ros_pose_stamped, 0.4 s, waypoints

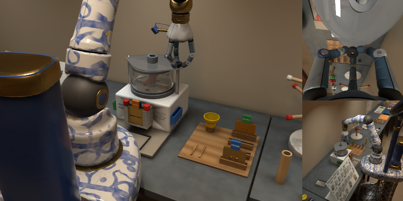R 476 -164 257, -1 0 -100, 80 -61 -1, 21, tips 0 -20 144, 17 9 144, -14 10 145. Base. Camera -509 -299 654, 85 21 -48, 23 -97 -2
pose: {position: {x: 0.4761, y: -0.1641, z: 0.2567}, orientation: {x: -0.896, y: -0.444, z: 0.002, w: 0.003}}
gripper: {position: 0.0214}
thumb: {thumb_x: 0.0000, thumb_y: -0.0196, thumb_z: 0.1444}
index: {index_x: 0.0174, index_y: 0.0095, index_z: 0.1442}
middle: {middle_x: -0.0137, middle_y: 0.0096, middle_z: 0.1447}
base: {forward: 0.0000, left: 0.0000, turn_left: 0.000}

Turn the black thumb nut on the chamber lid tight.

pose: {position: {x: 0.4765, y: -0.1632, z: 0.2574}, orientation: {x: -0.921, y: -0.390, z: 0.002, w: 0.003}}
gripper: {position: 0.0065}
thumb: {thumb_x: 0.0000, thumb_y: 0.0041, thumb_z: 0.1306}
index: {index_x: -0.0129, index_y: -0.0069, index_z: 0.1225}
middle: {middle_x: 0.0148, middle_y: -0.0106, middle_z: 0.1207}
base: {forward: 0.0001, left: 0.0000, turn_left: 0.000}
